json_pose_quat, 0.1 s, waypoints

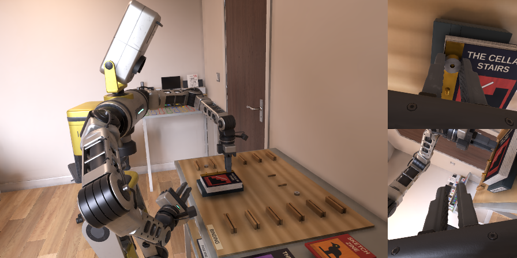R 270 -113 148, 32 93 19, 57 -3 -82, 13. L 429 182 86, 0 -1 -100, 19 -98 1, 20. Base. Camera 372 -983 604, -7 96 -27, 100 6 -5
{"right": {"position": [0.270, -0.113, 0.148], "rotation": [0.691, -0.633, -0.082, -0.339], "gripper": 0.013}, "left": {"position": [0.429, 0.182, 0.086], "rotation": [0.003, 0.996, 0.094, 0.001], "gripper": 0.020}, "base": [0.000, 0.000, 0.000]}

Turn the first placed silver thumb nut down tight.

{"right": {"position": [0.270, -0.113, 0.147]}, "left": {"position": [0.429, 0.183, 0.086], "rotation": [-0.001, 0.968, -0.251, -0.001], "gripper": 0.016}}
